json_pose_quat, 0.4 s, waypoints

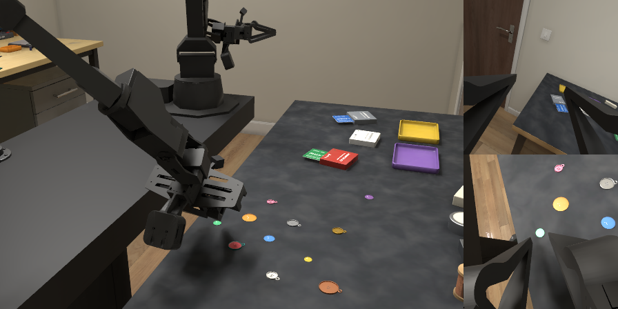R 308 -54 25, 5 55 -83, 100 -9 0, 23. L 204 675 203, 96 26 -8, 26 -96 7, 66. Camera 577 -705 430, -31 87 -39, 94 34 -1
{"right": {"position": [0.308, -0.054, 0.025], "rotation": [0.198, -0.706, -0.646, -0.213], "gripper": 0.023}, "left": {"position": [0.204, 0.675, 0.203], "rotation": [0.065, -0.724, -0.119, -0.676], "gripper": 0.066}}

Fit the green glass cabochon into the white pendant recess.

{"right": {"position": [0.308, -0.042, 0.018], "rotation": [0.197, -0.705, -0.648, -0.211]}, "left": {"rotation": [0.066, -0.725, -0.119, -0.676]}}
